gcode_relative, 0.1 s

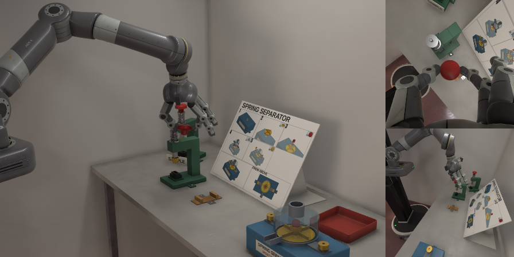R 643 -218 1055, 26 14 -95, 55 -83 2, 42, tips 0 -33 176, 30 100 175, 0 32 178, -30 95 176. Base. Camera -625 -1369 1528, 72 64 -27, 65 -76 -3

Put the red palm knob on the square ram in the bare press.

G91 G1 X2.2 Y6.1 Z3.7 A1.9 B-3.5 C-4.0 S27.5
